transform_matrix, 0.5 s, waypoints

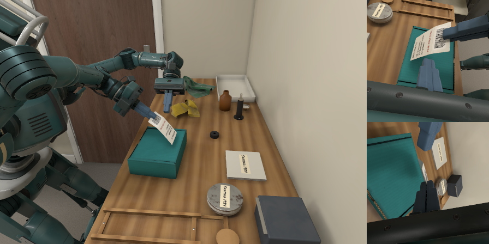R 465 28 172, 79 -8 -61, 61 -6 79, 0. L 506 96 163, -6 -77 -64, -99 10 -3, 0. Base. Camera 635 -630 539, -8 86 -50, 100 8 -2
right matrix: 0.101 0.606 0.789 0.465 0.995 -0.062 -0.079 0.028 0.001 0.793 -0.610 0.172; gripper: 0.000
left matrix: -0.088 -0.995 -0.057 0.506 -0.631 0.100 -0.769 0.096 0.771 -0.031 -0.636 0.163; gripper: 0.000
base: 0.000 0.000 0.000

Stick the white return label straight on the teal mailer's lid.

right matrix: 0.099 0.608 0.788 0.466 0.995 -0.062 -0.077 0.024 0.002 0.792 -0.611 0.158
left matrix: -0.091 -0.994 -0.062 0.505 -0.631 0.106 -0.769 0.097 0.770 -0.031 -0.637 0.163; gripper: 0.004
